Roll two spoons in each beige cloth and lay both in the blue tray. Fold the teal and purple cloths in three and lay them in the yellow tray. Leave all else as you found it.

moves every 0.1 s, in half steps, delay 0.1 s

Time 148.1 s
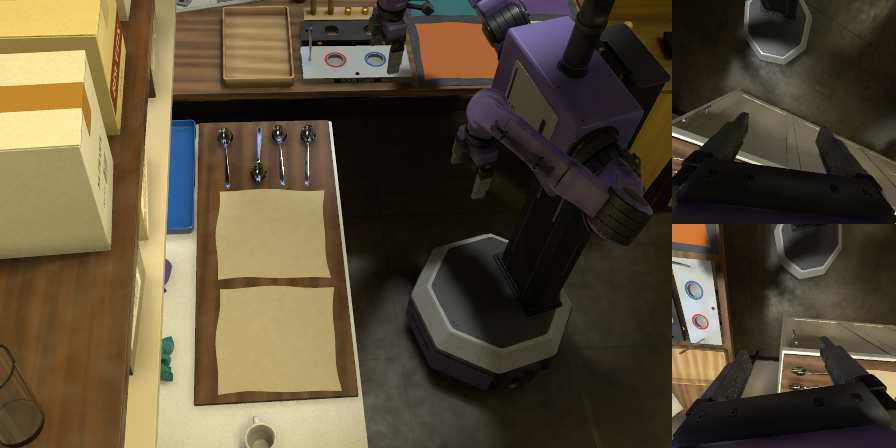C554 R547835617500600500534500406094e582797692 L590844532500600500534500406094e643788466

hold
B501500502
B503500508
B505500517
B508500527
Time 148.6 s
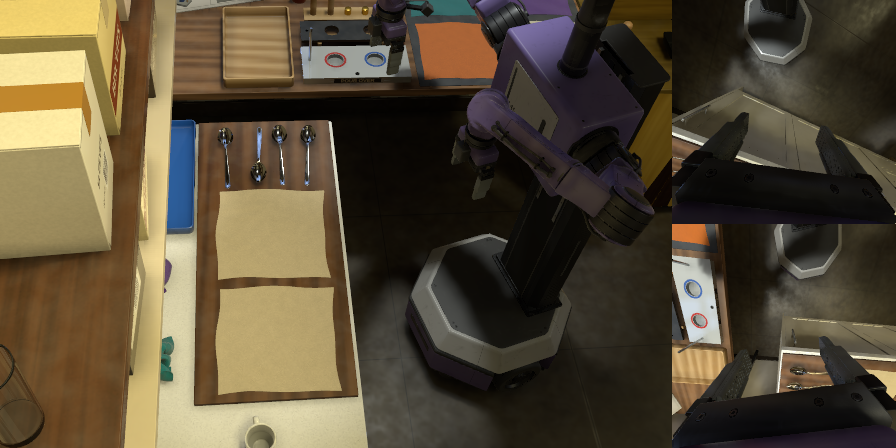C554 R546835615500600500536500407094e579797690 L591844530500600500536500407094e644788466

R498500496 B511500535
L500500496 B514501543
B517501551
B519501558
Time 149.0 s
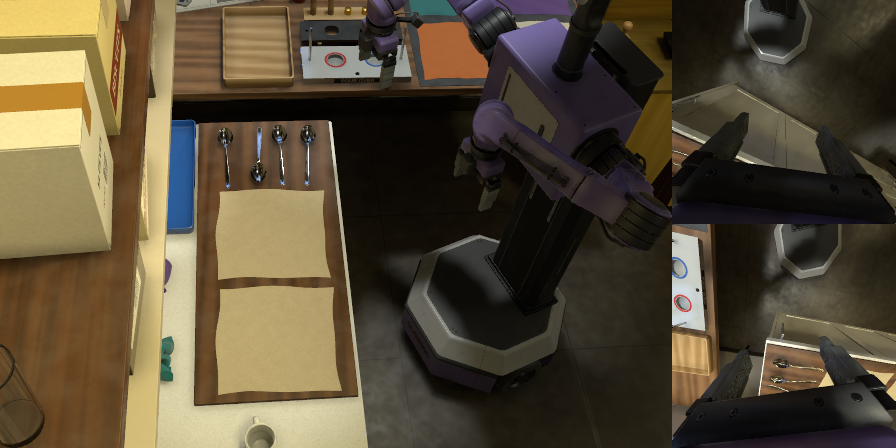C554 R538835599500600500547500412094e563797678 L593844520500600500546500411094e654788462

R500500496 B521501563
B523501570
B525502575
L502500498 B526502580
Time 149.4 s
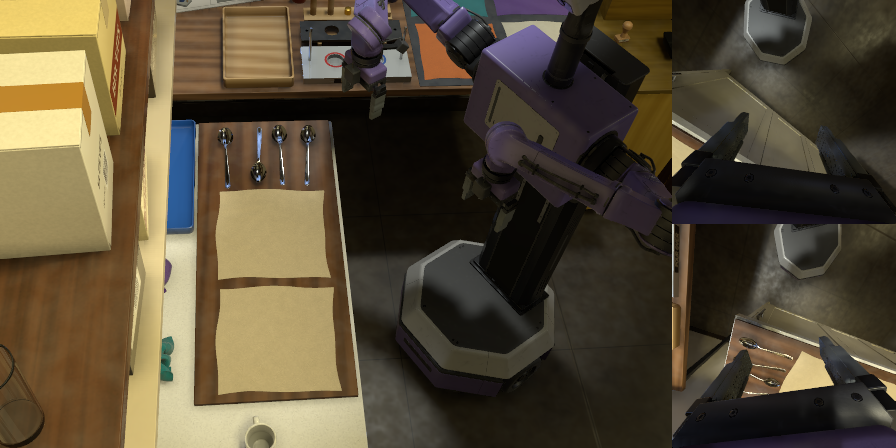C554 R530835571500600500563500422094e539796653 L599844505500600500563500422094e670788459

B527502583
B528502584
B528502587
B528503588
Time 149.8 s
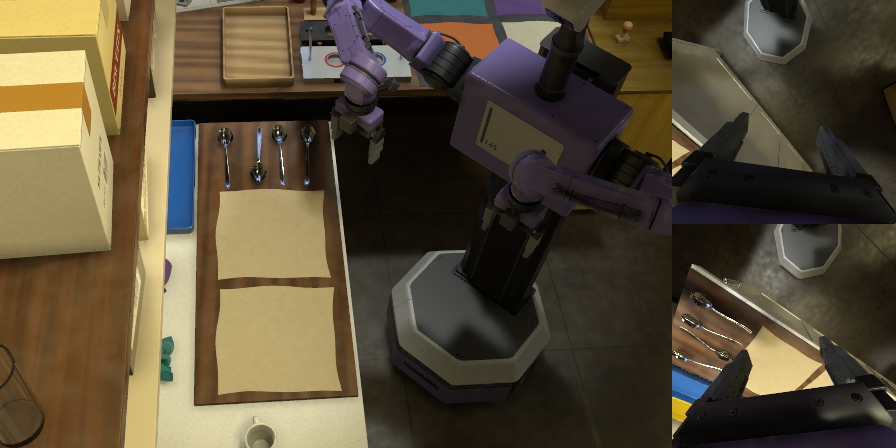C554 R528835535500600500580500439094e516796617 L610844487500600500579500439094e690788460

B529503588
B529503585
B528502582
B526502580
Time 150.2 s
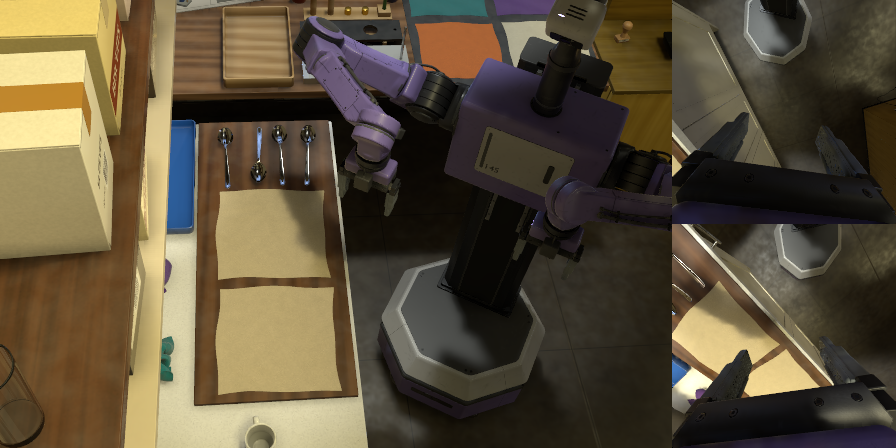C554 R534835498500600500592500461094e503796575 L627844472500600500592500461094e710788467

B525502577
B524502574
B523502568
B520502562
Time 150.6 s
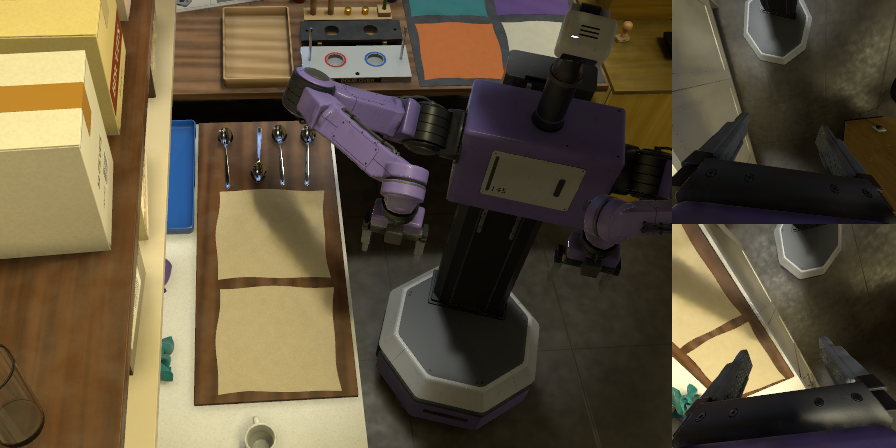C554 R547835470500600500598500481094e501796538 L643844464500600500598500481094e726788476

B518502555
B516501548
B513501540
R498500502 L498500502 B510501532
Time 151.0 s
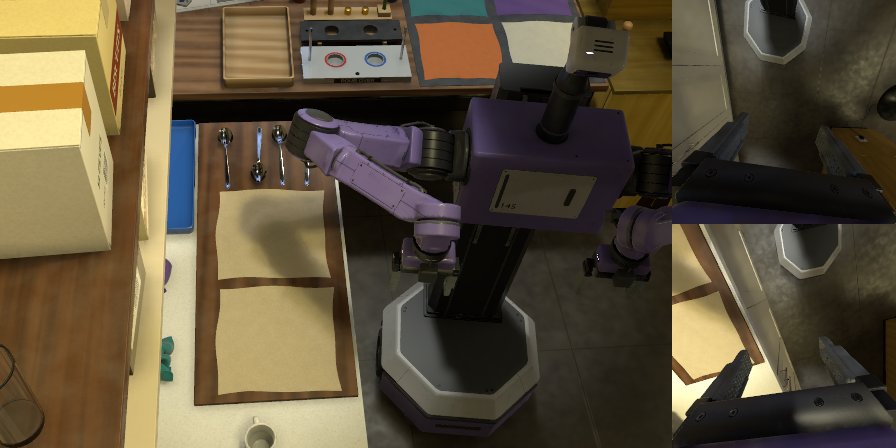C554 R559835452500600500600500495094e503796513 L654844460500600500600500495094e735788483

B508501524
L498500502 B505501515
R498500504 L498500500
B501501499
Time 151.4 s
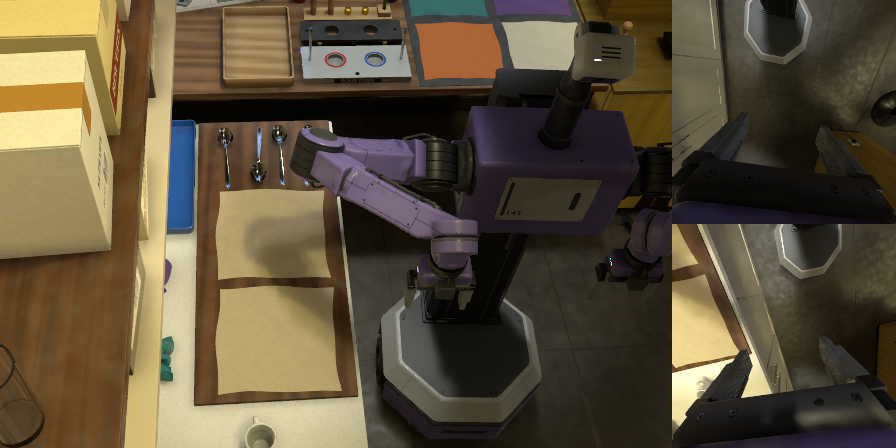C554 R563836446500600500600500500094e505797505 L658845458500600500600500500094e738788486

R498498504 B503501491
B505501483
B507501473
R498502498 L498500496 B509501466
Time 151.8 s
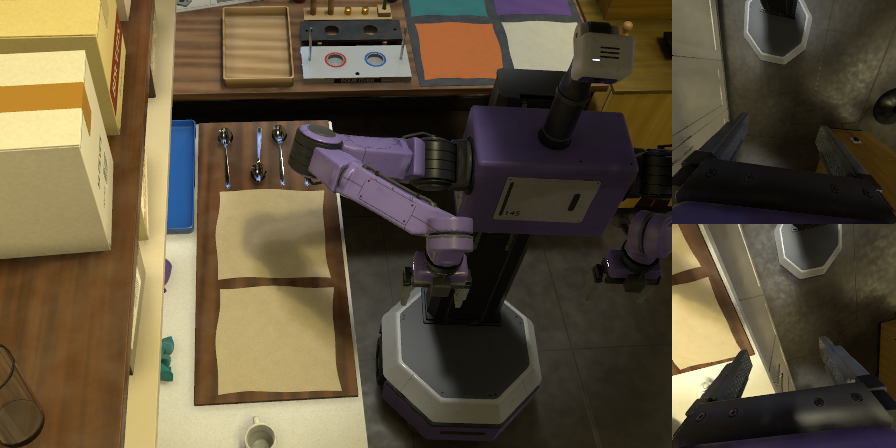C554 R559835448500600500600500496094e503797508 L655844456500600500600500496094e735788480

B511500458
R496500502 B512500451
B514500444
L498500500 B516500438
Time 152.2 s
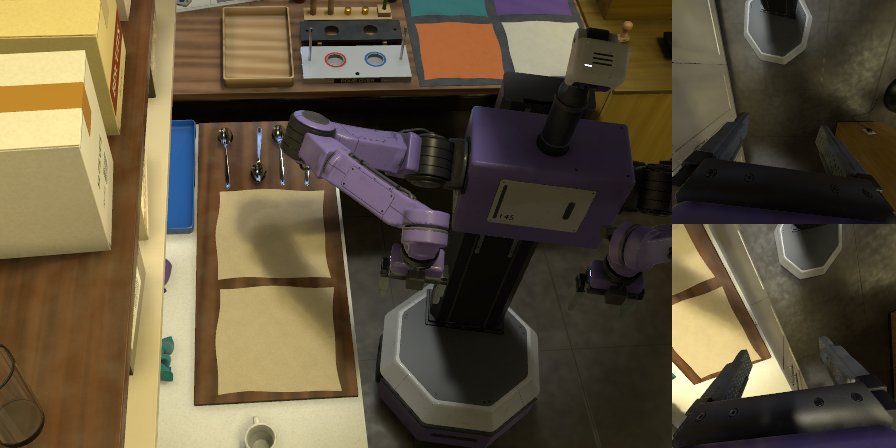C554 R547835453500600500599500484094e499797519 L643844449500600500599500484094e726788462

B518500431
B519499425
B520499419
R498500502 L498500502 B521499415
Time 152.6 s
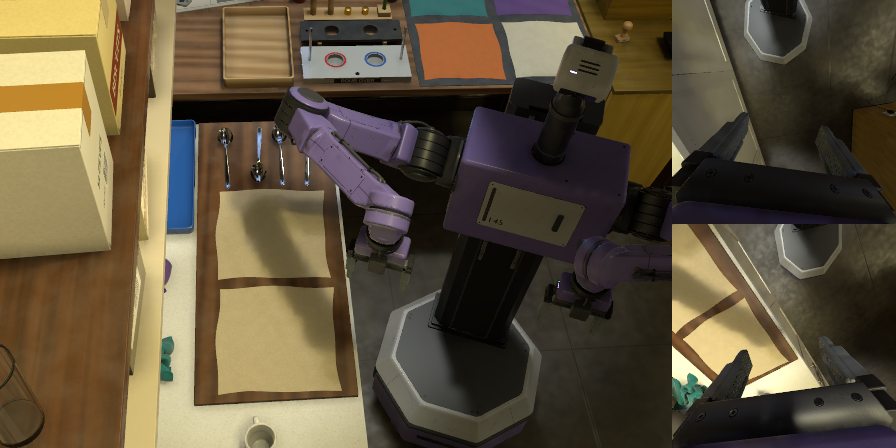C554 R531835462500600500594500465094e496797537 L624844440500600500594500465094e708788438

B523498412
B524498408
L498500500 B524498405
B524498404
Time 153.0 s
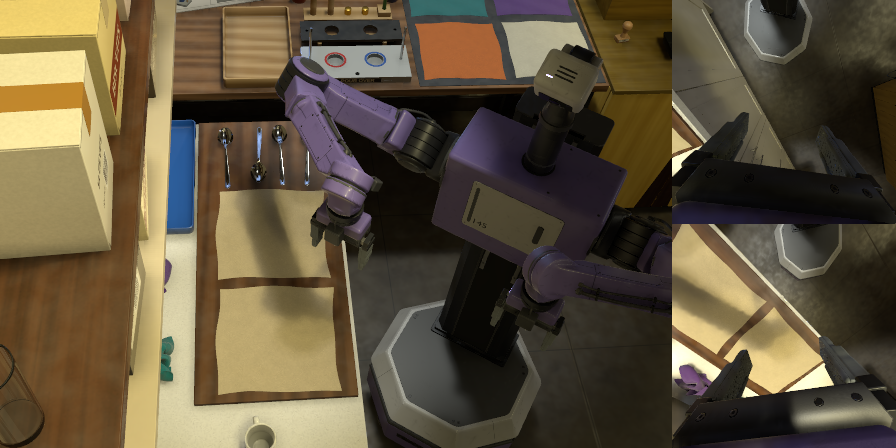C554 R513835479500600500583500444094e498797560 L599845435500600500583500444094e680788413

R500500504 B524498404
B525497404
B525497404
B525497406
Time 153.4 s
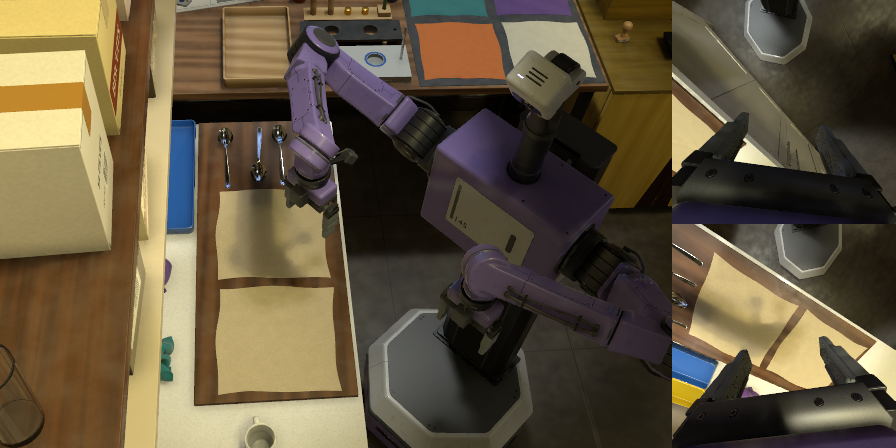C554 R500835501500600500566500425094e505797583 L571844437500600500566500425094e643788395

B524497410
B523497413
B522498416
B521498421
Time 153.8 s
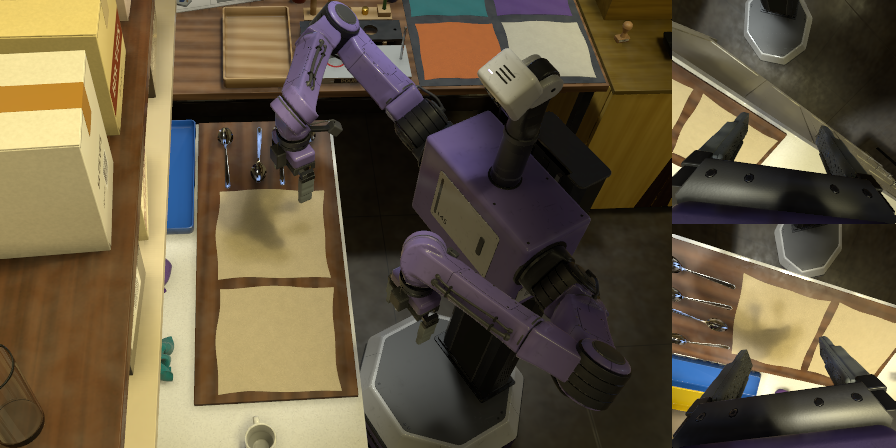C554 R492835524500600500546500411094e518797603 L545844445500600500545500411094e605788386

B520498425
R500500498 B519498430
B517498437
L502500500 B515498444
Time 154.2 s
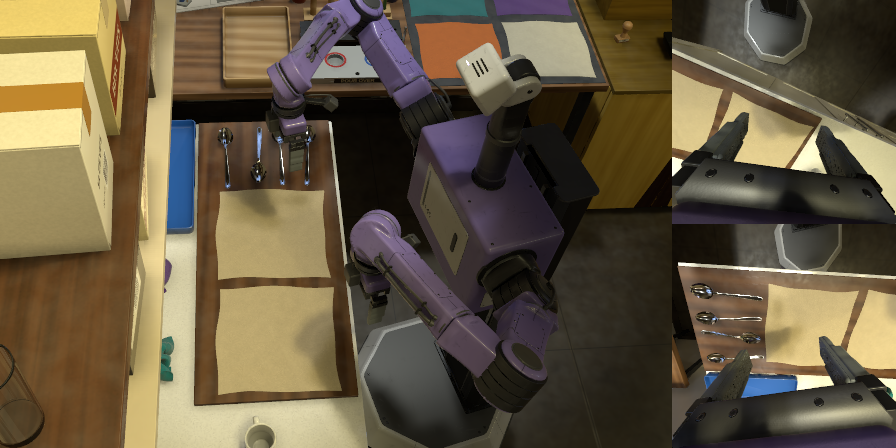C554 R490835545500600500527500404094e531797616 L526844456500600500526500404094e574788387

B514498450
B512498456
L502500498 B510499464
R500500498 B508499471
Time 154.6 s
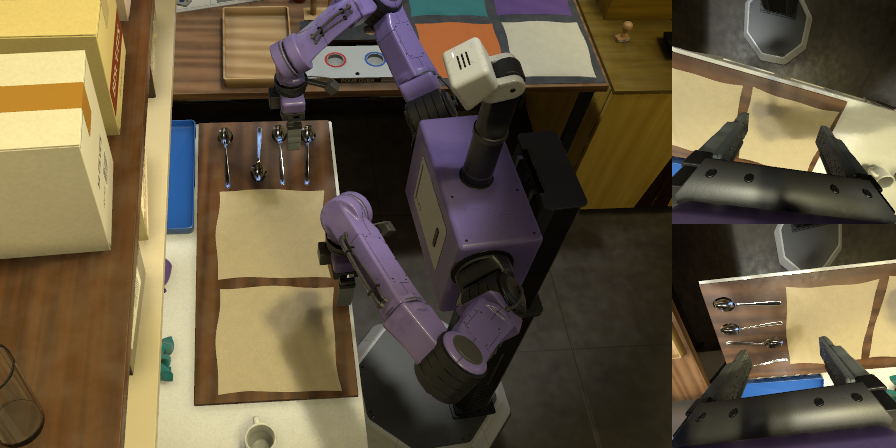C554 R491836558500600500514500401094e541797623 L516845465500600500514500401094e553788390

B506499478
B504499484
R500498498 L502498498
hold
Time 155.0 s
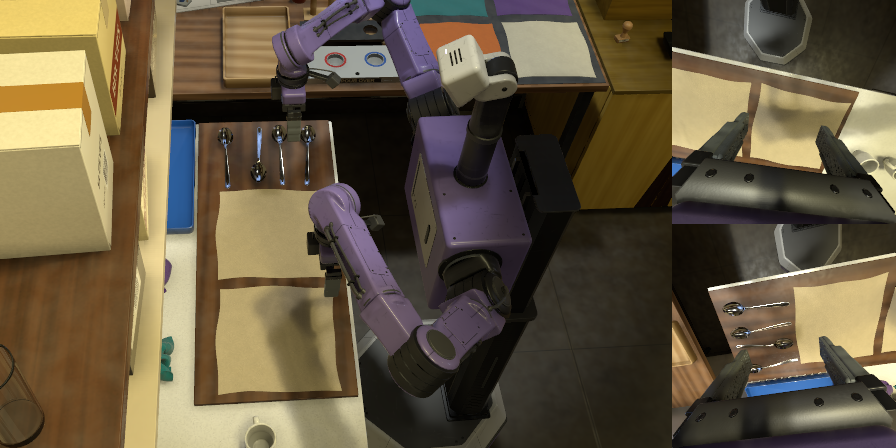C554 R492835562500600500509500400094e545797626 L512845469500600500509500400094e546788392

hold
hold
hold
hold
R502508508500486500495 B500500500
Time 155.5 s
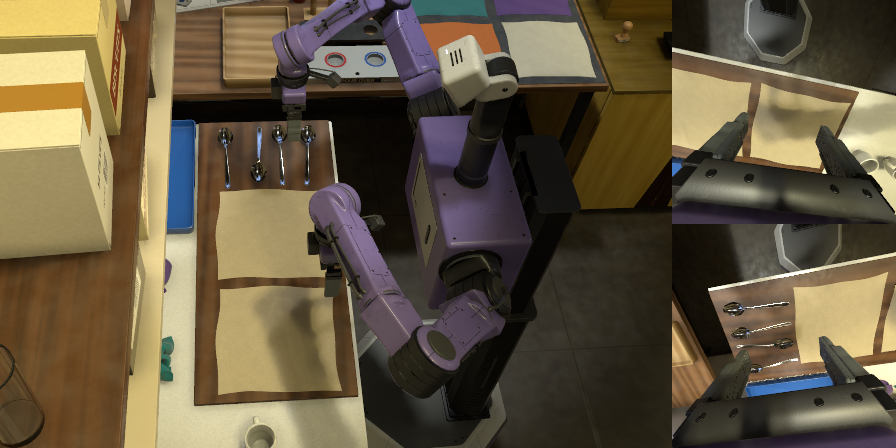C554 R492835562500600500509500400094e545797625 L513844468500600500509500400094e547788392

R507518514500470500490
R511526521500458500500
R514532525500452500495
R514536529500450500500
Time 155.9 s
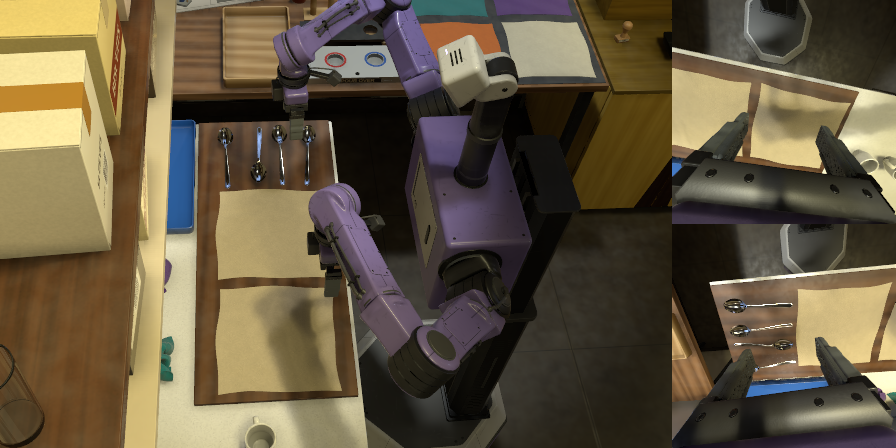C554 R493838564500600500524500403079e546801628 L513844468500600500509500400094e547788392

R516540529500450500495
R516542531500450500500
R516544531500450500495
R516548533500450500500
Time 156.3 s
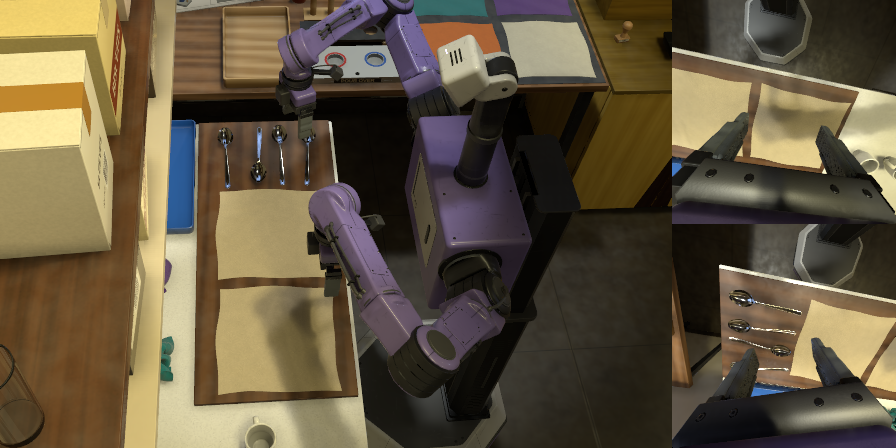C554 R495844569500600500549500413069e549809631 L512844468500600500509500400094e547788392

R516550533500450500496
R516552533500452500500
R516552531502452500495
R516554529502452500500
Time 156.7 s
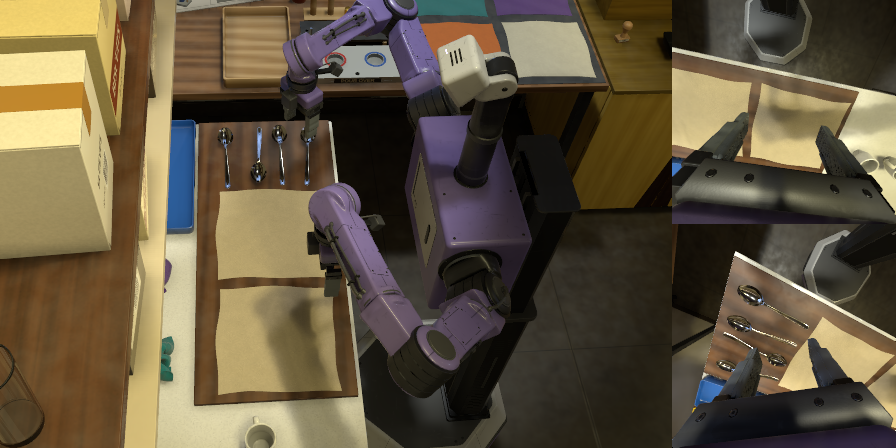C554 R498852574500600499570500428060e553817634 L512844468500600500509500400094e547788392

R516554527502450500495
R514556525500450500500
R512554525500450500495
R511554521500450500500
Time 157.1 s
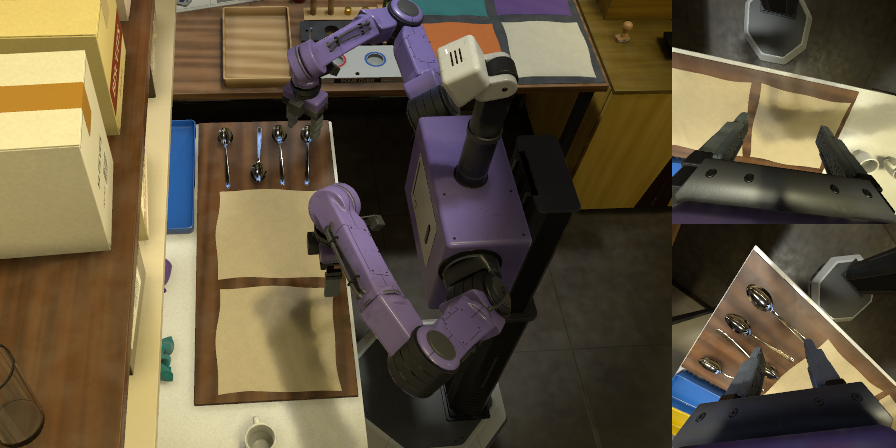C554 R500860578500600500586500449050e558825636 L512844468500600500509500400094e547788392

R509552519500450500495
R507550514500450500500
R505548512500452500495
R504546508500452500500
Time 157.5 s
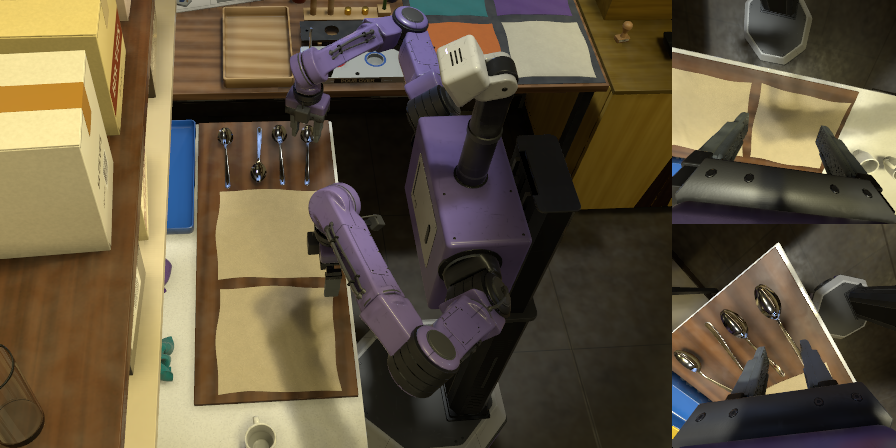C554 R501868581500600500597500474040e562831637 L513844468500600500509500400094e547788392

R504540506502454500500
R502528502500464500500
hold
hold
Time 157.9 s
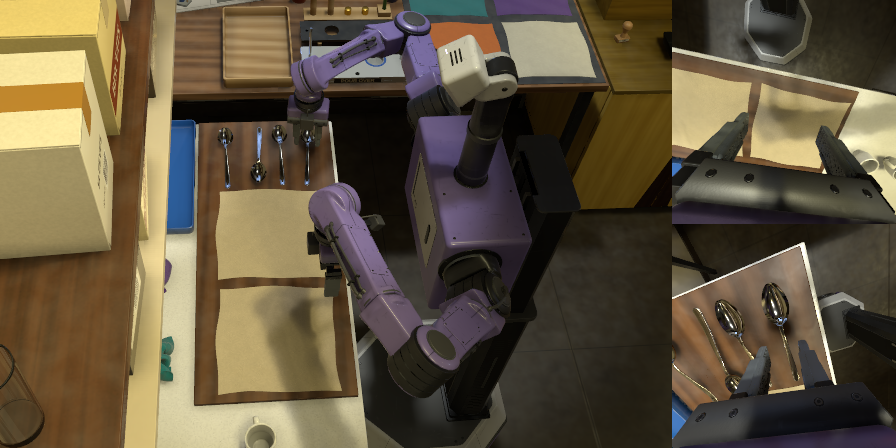C554 R502874582500600500600500497040e564833637 L513844468500600500509500400094e547788392

hold
R500500500
hold
R500500500500500500497
R500506502
